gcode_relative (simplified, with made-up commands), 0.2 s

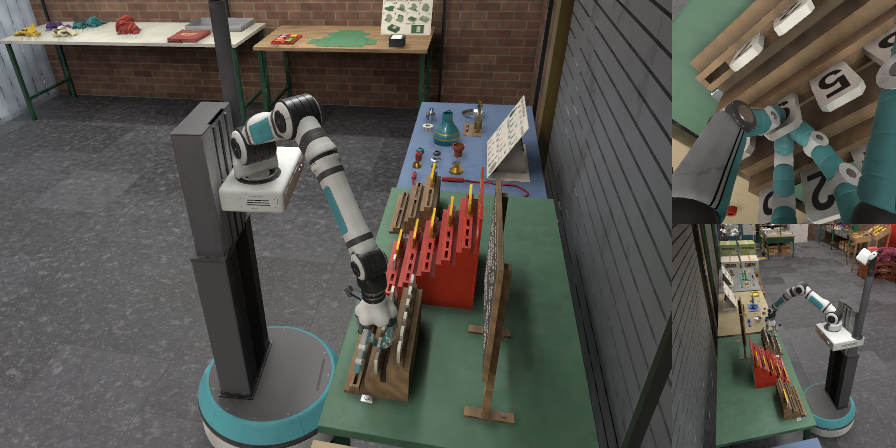R 485 -462 119, 10 -1 -99, 99 -8 10, 6, tips 0 -11 147, 112 -36 130, 7 9 147, -6 9 147, -112 -36 130. Base. Camera 569 -1501 1144, -15 83 -54, 99 15 -5

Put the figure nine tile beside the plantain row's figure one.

G91 G1 X0.0 Y0.0 Z0.0 A0.0 B0.0 C0.0 S0.0
M100 (thumb) 0.0 5.4 -4.2
M100 (index) -5.7 2.2 5.7
M100 (middle) -2.5 -2.7 -2.3
M100 (ring) 2.8 -4.1 -2.8
M100 (little) 4.0 1.0 3.0
